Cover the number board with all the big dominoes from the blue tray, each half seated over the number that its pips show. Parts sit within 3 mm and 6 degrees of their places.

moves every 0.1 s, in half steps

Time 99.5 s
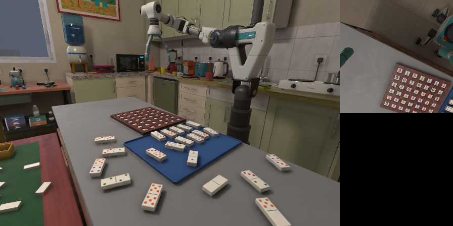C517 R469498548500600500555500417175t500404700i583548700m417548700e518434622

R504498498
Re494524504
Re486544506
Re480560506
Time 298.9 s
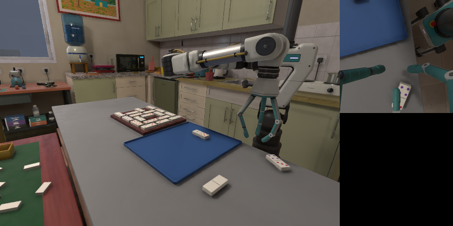C517 R573559394500600501600500494047t500469699i526515699m474515699e501502442

R589526401498472500500
R575538417498474500500
R553546443498480498500
R534546466498484498500
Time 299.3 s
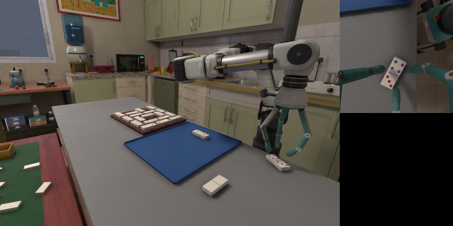C517 R586564379500600501600500509047t500469699i526515699m474515699e512504427

R518532484
R508518494
hold
hold
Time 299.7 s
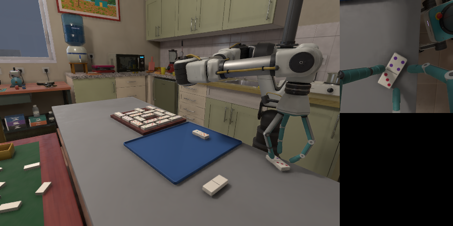C517 R588568377501600500599499513047t500469699i526515699m474515699e514506426

hold
R500508500
R498518498
R498524498
R500522500
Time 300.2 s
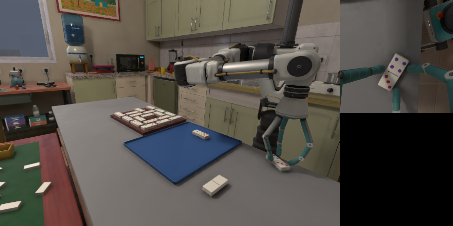C517 R587570377501600500599499513047t500469699i526515699m474515699e513507426

R502514500500498502500
hold
hold
R502500500500500500500
hold
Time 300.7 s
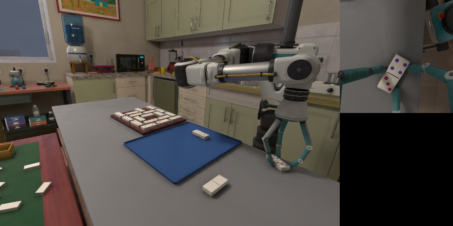C517 R587572377500600500599500514047t500469699i526515699m474515699e514508426

hold
hold
hold
Rt500504500i496497500m504497500
R502500502
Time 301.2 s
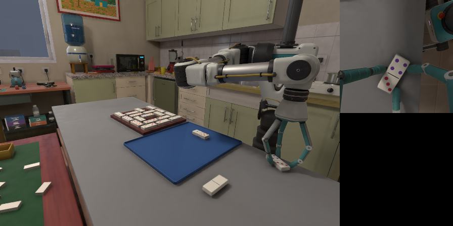C517 R587573377500600500599500513043t500471699i524514699m476514699e514509426

Rt500504500m504498500
Rt500499500i496498500m504498500
Ri496497500m500500499
Rt500502499i498498499m502498499
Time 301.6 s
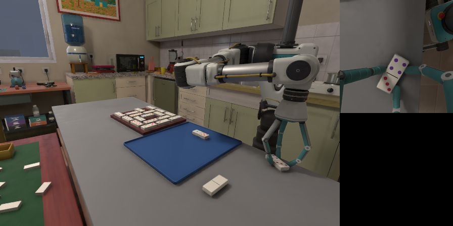C517 R587573377500600500599500513039t500471699i520512699m478513699e514509426

Rt500509498i493495497m508495497
Rt500514497i487492495m515491496
R504494500t500515497i485490495m516490495
R504486500t500515496m511490496
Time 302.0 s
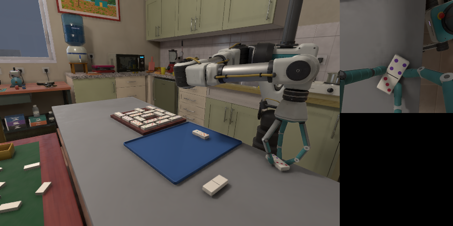C517 R587573377500600500599500513029t500473699i514511697m486512698e514509426

R504470500500498500500t500516496i492490497m507490497
R500454502500496500500t500515496i491491496m509491496
R486440514500484500500
R468434530500472500500
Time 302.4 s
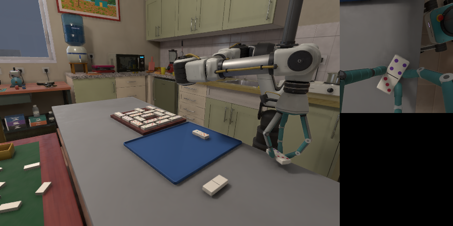C517 R586566378500600500598500518027t500474699i512512697m488512697e513506426

R445438551500460500500
R423450569500452500500
R409468581500448500500
R403480585500446502500
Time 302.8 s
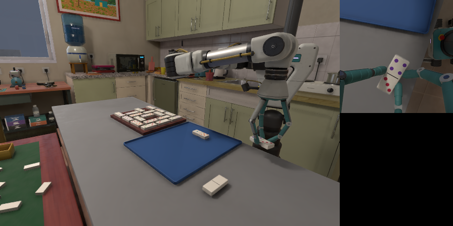C517 R576559386501600500592499538027t500474699i512512697m488512697e504502437

R401490589500446502500
R403494589502446502500
R401496589502446500500
R401496589502446500500e454488653
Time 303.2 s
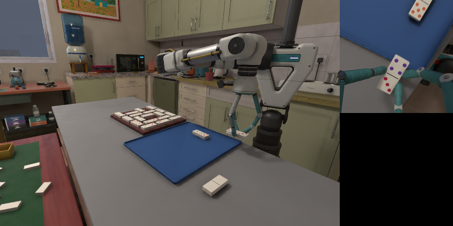C517 R560558400500600500577500563027t500474699i512512697m488512697e494501457

R401498589500446500500
R401498589500446502500
R403498587500446502500
R403498587502446502500
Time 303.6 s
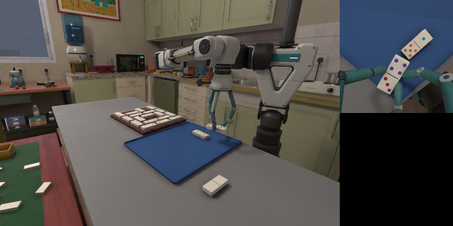C517 R542558415500600500553500585027t500474699i512512697m488512697e489499482

R401496587502446502500
R401496589502446502500
R401496589502446500500
R401498589500446500500
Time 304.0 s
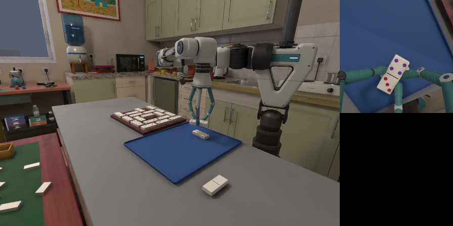C517 R526558429500600500526499596027t500474699i512512697m488512697e490496506

R401498589500446500500
R401498589500444502500
R401496589500444502500
R401496587500444502500
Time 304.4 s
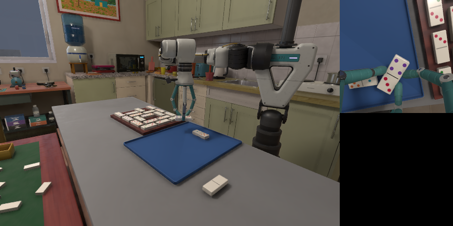C517 R510558442500600500497500600027t500474699i512512697m488512697e496492527

R401496589500446502500
R401498589500446500500
R401498589500446500500e553478581
R401498589500444502500e549488567
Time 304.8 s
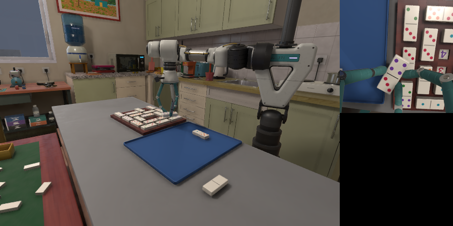C517 R493558456501600500468500595027t500474699i512512697m488512697e504488543

R401502587500444502500e545488557
R403506587500446502500e541488550
R411514581500450502500e532492538
R423520569500456502500e526490530
